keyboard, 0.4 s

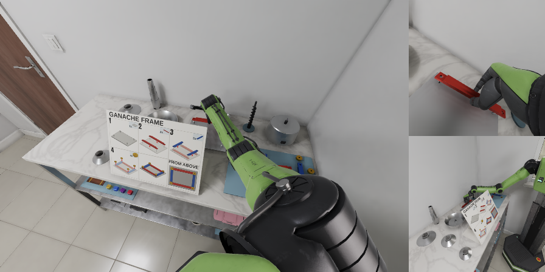R 33 615 675, -2 100 3, 24 -2 97, 7, tips 16 30 124, 16 59 126, 6 45 62, -10 43 56. Base. Head -38 48. Camera 677, 0 74 67, 100 0 0

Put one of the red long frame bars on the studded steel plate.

> a1 f6 w4 k1 j1 x7
